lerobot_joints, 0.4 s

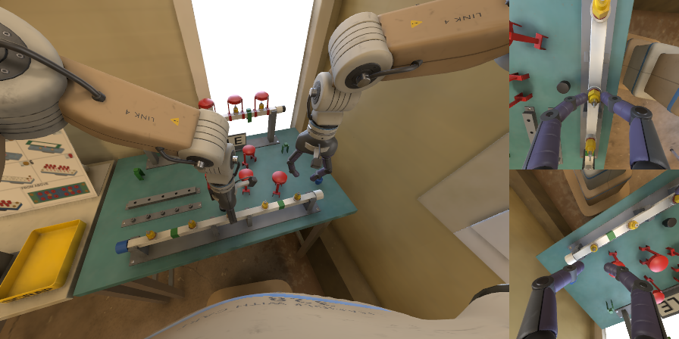R joints 122 23 -116 107 -69 24 107, 379 -201 212, -1 1 -100, 44 90 0, 30, tips 0 -23 146, 0 23 146. L joints 114 -13 -127 92 -47 21 -151, 349 27 108, 0 0 -100, -97 -24 0, 17, tips 0 17 146, 0 -17 147. Torso joints 541. Base. Camera 97 -13 587, 65 -10 -75, -15 -99 0
{"right_j1.pos": 121.9, "right_j2.pos": 23.3, "right_j3.pos": -116.3, "right_j4.pos": 107.0, "right_j5.pos": -68.9, "right_j6.pos": 23.6, "right_j7.pos": 107.3, "right_grip.pos": 23, "right_thumb_x.pos": 0.0, "right_thumb_y.pos": -23.4, "right_thumb_z.pos": 146.3, "right_index_x.pos": 0.0, "right_index_y.pos": 22.8, "right_index_z.pos": 146.1, "left_j1.pos": 113.8, "left_j2.pos": -12.7, "left_j3.pos": -127.4, "left_j4.pos": 92.2, "left_j5.pos": -46.5, "left_j6.pos": 20.8, "left_j7.pos": -150.7, "left_grip.pos": 14, "left_thumb_x.pos": 0.0, "left_thumb_y.pos": 17.2, "left_thumb_z.pos": 145.8, "left_index_x.pos": 0.0, "left_index_y.pos": -16.7, "left_index_z.pos": 146.6, "t1.pos": 540.8, "forward.pos": 0.0, "left.pos": 0.0, "turn_left.pos": 0.0}

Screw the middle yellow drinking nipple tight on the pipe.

{"right_j1.pos": 121.9, "right_j2.pos": 23.3, "right_j3.pos": -116.3, "right_j4.pos": 106.9, "right_j5.pos": -68.9, "right_j6.pos": 23.6, "right_j7.pos": 107.2, "right_grip.pos": 23, "right_thumb_x.pos": 0.0, "right_thumb_y.pos": -23.4, "right_thumb_z.pos": 146.3, "right_index_x.pos": 0.0, "right_index_y.pos": 22.9, "right_index_z.pos": 146.1, "left_j1.pos": 107.8, "left_j2.pos": -9.4, "left_j3.pos": -118.7, "left_j4.pos": 90.1, "left_j5.pos": -58.2, "left_j6.pos": 16.6, "left_j7.pos": -103.5, "left_grip.pos": 20, "left_thumb_x.pos": 0.0, "left_thumb_y.pos": 21.0, "left_thumb_z.pos": 145.8, "left_index_x.pos": 0.0, "left_index_y.pos": -20.2, "left_index_z.pos": 146.6, "t1.pos": 540.7, "forward.pos": 0.0, "left.pos": 0.0, "turn_left.pos": 0.0}
